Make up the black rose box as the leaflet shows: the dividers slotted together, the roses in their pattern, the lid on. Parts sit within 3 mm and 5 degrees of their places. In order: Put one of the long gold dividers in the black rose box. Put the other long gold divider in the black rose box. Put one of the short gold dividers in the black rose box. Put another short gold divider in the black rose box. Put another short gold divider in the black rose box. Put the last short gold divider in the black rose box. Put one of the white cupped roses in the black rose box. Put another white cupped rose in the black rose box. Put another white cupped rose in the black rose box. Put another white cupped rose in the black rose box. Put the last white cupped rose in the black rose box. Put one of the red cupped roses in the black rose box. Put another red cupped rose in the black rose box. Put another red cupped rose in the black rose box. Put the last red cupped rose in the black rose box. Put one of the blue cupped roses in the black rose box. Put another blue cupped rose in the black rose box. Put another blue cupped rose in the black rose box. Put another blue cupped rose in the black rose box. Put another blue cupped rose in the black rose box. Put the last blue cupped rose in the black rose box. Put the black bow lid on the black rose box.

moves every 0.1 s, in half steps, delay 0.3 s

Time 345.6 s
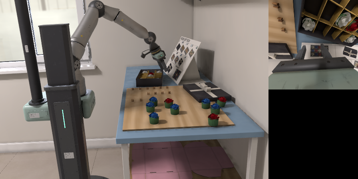C517 R551594664538592512471500596052e453493642

R558504389500508504500
R558504389498508502500
R558504391498508502500
R556504391500508502500
R556506389500506502503
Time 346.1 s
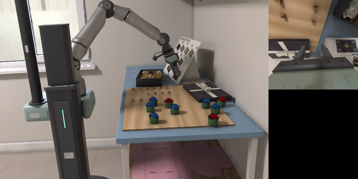C517 R567595633535593509477500597055e468494630

R558506389500506502500
R558506391500508502500
R558506391498508502500e557544451
R558506389498508502500e557550447
R558508391500508502500e556554440
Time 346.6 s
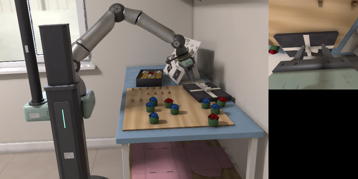C517 R583596603534594506484499599058e484501617

R556506391500506502500e553560432
R556508391500506502500
R553508398500508502500
R545506417
R533506438500504500500
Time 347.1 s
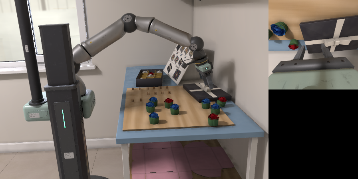C517 R599598573531595503491500600058e499515601

R518502466
R507500489
R502498500
hold
hold
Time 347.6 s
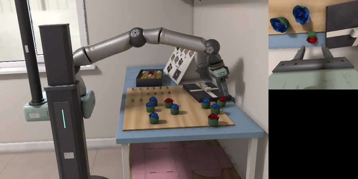C517 R609600552529596502496499600058e507531583

hold
R500514502
R500530500
R500534500
R498528498
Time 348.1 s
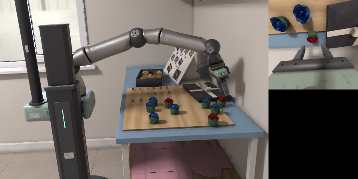C517 R609600552530595502496499600058e507531583

R498516498
hold
hold
R500500500500500500483
hold
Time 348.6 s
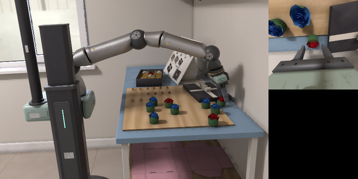C517 R609607552530595502495499600058e508533583

R500500500
hold
R500500500500500500497
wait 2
R500474500
R498446502
R492420517
R482416538500500498500
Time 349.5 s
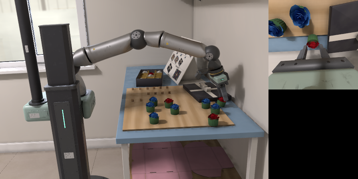C517 R609607552530595502495499600043e508533583

R466438570500500496500
R450472598502500496500e450420594
R444492613501500494500e442426597
R442496611499500494500
R442498611499500494500
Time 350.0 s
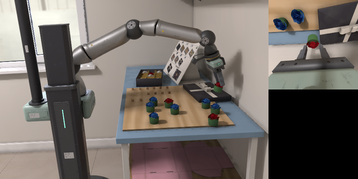C517 R605589561532595502496499600043e502519591

R444498613499500494500
R444498611499500494500
R444500611500500496500
R444502611500500496500
R444502613501500494500e436480561
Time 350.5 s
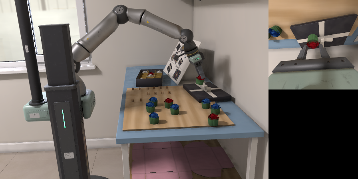C517 R589588592538592502495500600043e485501613

R444500613501500494500e436486559
R444502611499500494500
R444502611499500494500
R444504613499500494500
R444506613499500494500
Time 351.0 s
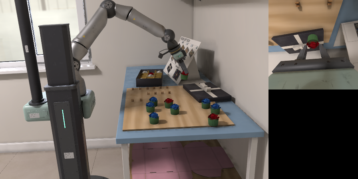C517 R573588623543590503495499600043e468494630

R444506611501500494500
R444506611501500494500
R446506611499500494500
R444508611499500494500e430538562
R447508604499500494500e432540558
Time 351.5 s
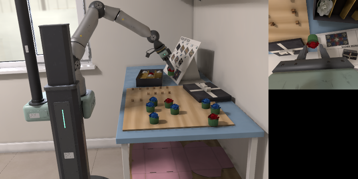C517 R558589653549587503495500600043e450494645

R457506585499500494500e446534542
R469504564e461526528
R484502534502500498500e480516516
R495502513
R500502500
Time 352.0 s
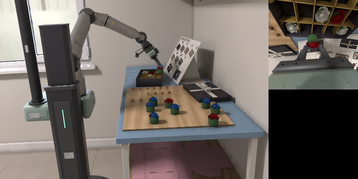C517 R544590681554584502496501600043e432504659

hold
hold
hold
R500522500
R500546500
R502562502
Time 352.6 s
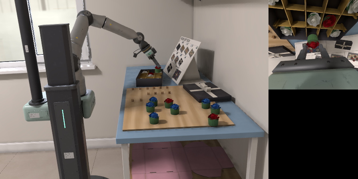C517 R541591686555584502496500600043e430506662

R500562500
R500544500
R500520500500500500503
hold
hold
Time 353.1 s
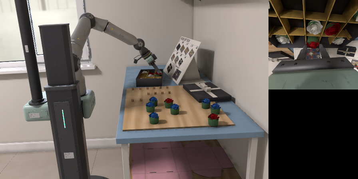C517 R542603686555584502496500600043e433510664

hold
R500474498
R499448492500500502500
R499444454499500506503
R502454413499500510505
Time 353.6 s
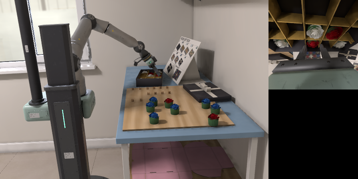C517 R542605686554584502496500600046e434511665

R503472385500500514500
R500492375500500516500e539440433
R500502373500500516500
R500502373498500516503
R500504371498500518500
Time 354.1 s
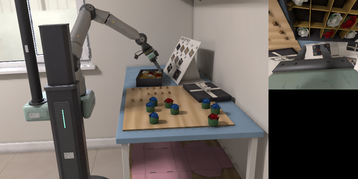C517 R542593666547588502495500600051e436497653

R500504371500500518500
R500504371500500516500
R500506373498500516503
R500506373498500516500e543496453
R502506371500500516500e546502457
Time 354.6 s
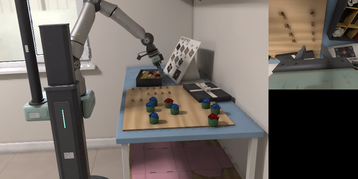C517 R542594631533594502495499600054e449485634

R500508371500502516500e549506454
R500508371498502516500
R500508373498500516500
R500508373498500516500
R500510373498500516500
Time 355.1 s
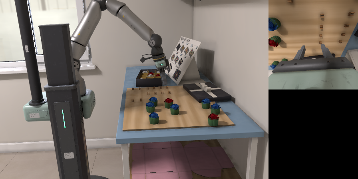C517 R542596595518598501496500600057e461484619

R501510379500500516500
R501508399499500512500
R500506426499500508500
R500502462498500504500
R500502486
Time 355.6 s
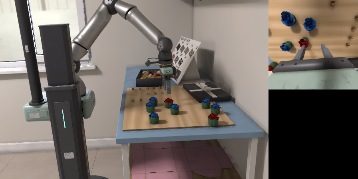C517 R542599561503600500495500600057e476489606

Re503504508
hold
hold
hold
R500514500
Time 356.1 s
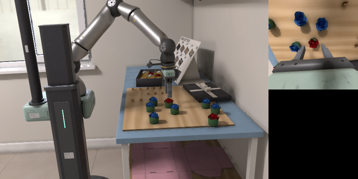C517 R542599554500600500495500600057e481492601

R500528502
R502534500
R502528500
R502516502
R500506500
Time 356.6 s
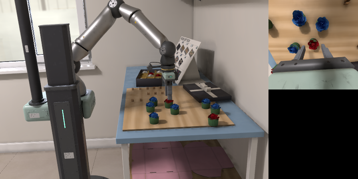C517 R542603554500600500495500600057e483494602

hold
R500500500500500500484
hold
hold
hold
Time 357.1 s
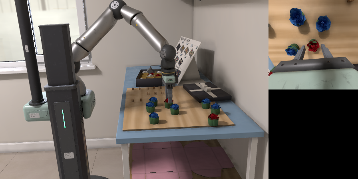C517 R542606554500600500495500600057e484496601

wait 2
R500474500
R498446502
R494422521
R491416545
R483440580
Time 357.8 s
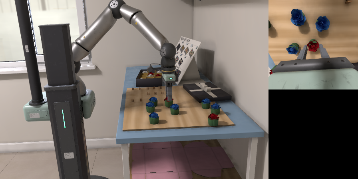C517 R542602554500600500495500600043e483495601

R478476609
R476494625500500502500e448482554
R473498624e450488554
R474500626
R474502626
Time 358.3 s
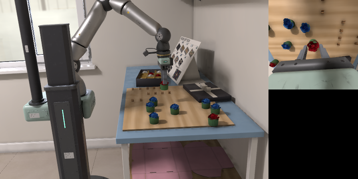C517 R538588574501600500495500600043e469485609

R473502624
R473502624
R475502623
R476504625
R474504626e467512548
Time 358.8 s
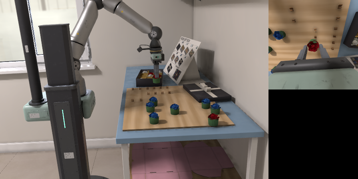C517 R530588609500600500496500600043e456482622

R473504624e469516550
R475506623e473520545
R475508623e477524545
R473508624e479526547
R473508624e481530546
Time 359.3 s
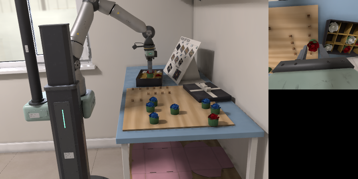C517 R523589643500600499496501600043e446484634

R475508621e483534546
R477508615
R479508597
R484506572
R492502539
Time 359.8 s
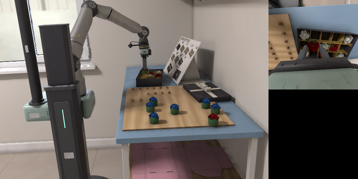C517 R516591677500600499496501600043e440493647

hold
R500500502
hold
hold
hold
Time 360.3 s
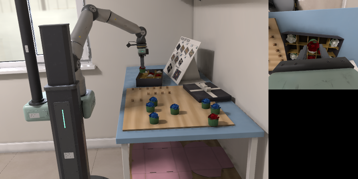C517 R514592690500600500496500600043e439498653

R500524498
R500548500
R502562500
R502560500
R500542500
R498520500500500500503
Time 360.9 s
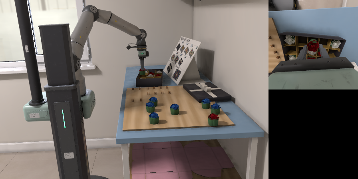C517 R514597690500600500495500600043e440500654

hold
hold
hold
R500474500
R503450492
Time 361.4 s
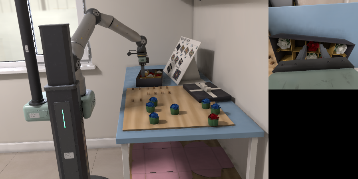C517 R514607690500600500496500600046e442504657

R515442456500498498500e493466473
R529452418500496498503e502460462
R537470395502496498500e515460456
R541490383500496498500
R543500379500496498500
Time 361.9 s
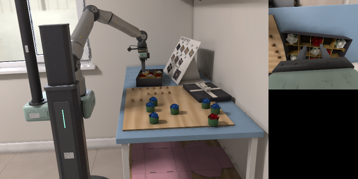C517 R516597684501600500494500600048e441499653

R543500379500494496503
R543498379500494496500
R543500381500496498500
R543500379500496498500
R543500379500494496500e538494462
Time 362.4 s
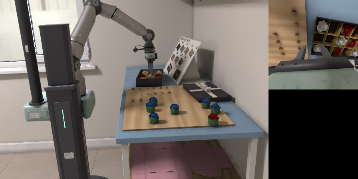C517 R527594651503600501489500599052e447490641

R543500379
R543502379500496498503
R543502379500494496500
R541502381500494496500
R541502381500496498500
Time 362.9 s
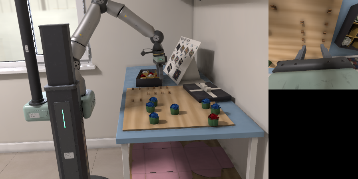C517 R539595618505600501485500599052e459487629

R543502379500496498500
R543502379500496496500
R543504381500494496503e550524446
R541504381500494496500e552528444
R541504381500496496500e551530438
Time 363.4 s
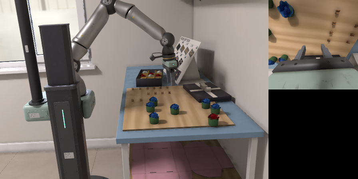C517 R551595585508600502480500598055e473489614

R541504379502496496500e549534430
R543506381502496496500
R543504381500496496500
R543504381500494496500
R543506379
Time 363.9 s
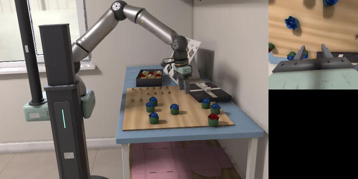C517 R562596551511599503475500597058e487497597

R541506379502496498500
R541506383502494496500
R540506385500494496500
R534506406500496496500
R525506431
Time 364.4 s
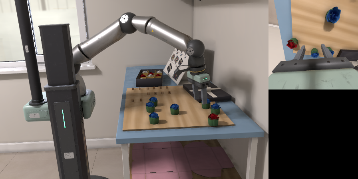C517 R574598518513599504471499596058e498512573

R514502464
R507502487
hold
hold
R502514500
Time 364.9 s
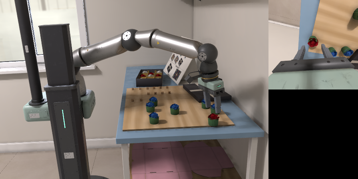C517 R580599499514599505468500595058e501530552

R502530500
R500536500
R500530500
R500518500
hold
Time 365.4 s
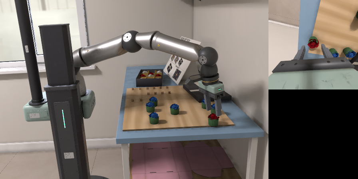C517 R581603499515599505469500595058e501532551

hold
R502498500500498500483
hold
hold
hold
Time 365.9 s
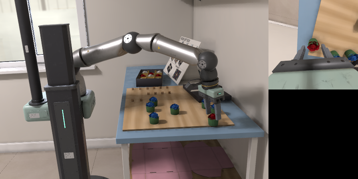C517 R581606499515599505468500595052e502533551

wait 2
R500474500
R498446502
R492420521
R485416546e490428553
R475440583500496500500
R466476610
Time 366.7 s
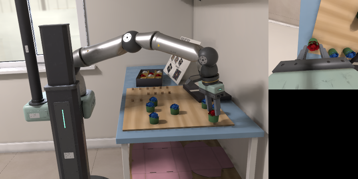C517 R581600499515599505468500595043e501531551

R459494623500496500500
R459498623500494500500
R459498623500494502500
R462500625500494502500
R462500625e456454577
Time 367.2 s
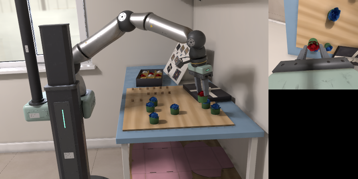C517 R573588523515599505466500594043e495508573

R461500623500496502500
R461500623500494502500
R459500621500494502500
R459502623500496500500
R461502623500496500500
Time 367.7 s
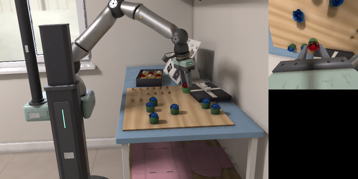C517 R563588557515599506461500592043e483492595

R461502623500494502500
R461504623502494502500
R461504623502494500500e455488547
R461504623500496500500
R462504625500496500500
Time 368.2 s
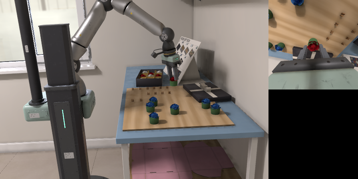C517 R552588591514599506456501590043e468484609

R461504623500494502500
R461504623500494502500
R462506625500494500500
R461506623
R461506623502496500500
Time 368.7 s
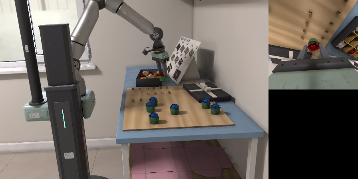C517 R541589625514599507452500588043e457482621

R461508621502494500500
R462508615500494500500
R468506596500496500500e477522545
R478504571
R488502538
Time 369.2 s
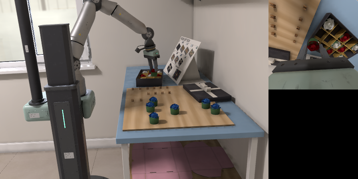C517 R530591659513599508448500586043e448485633

R497500512500498500500
hold
hold
R500500500
hold
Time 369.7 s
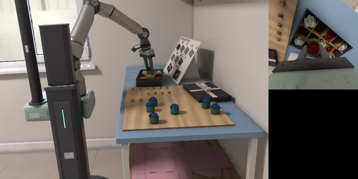C517 R525592675513599508446500584043e445489640

hold
R500522500
R500546500
R500562500
R500560498
R500542500
R500520500500500500503
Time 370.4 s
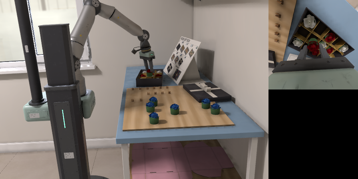C517 R525597675513599508446500584043e446490642

hold
hold
hold
hold
hold
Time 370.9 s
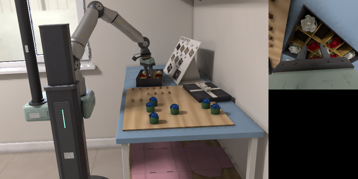C517 R525606675513599508446500584046e449494645

R500476500
R499452494500500500503
R498444460500498500500
R499450422498496502500
R500468393498492504500
R499490381496492504505
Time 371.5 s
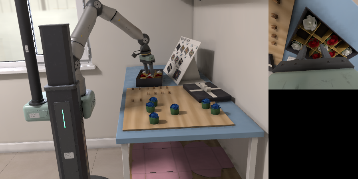C517 R525600673513599508446500584049e448492643

R498500375496492504500
R498502375496492504500e511478453
R498502375496492504500
R499504379496494504503
R499506377496494504500
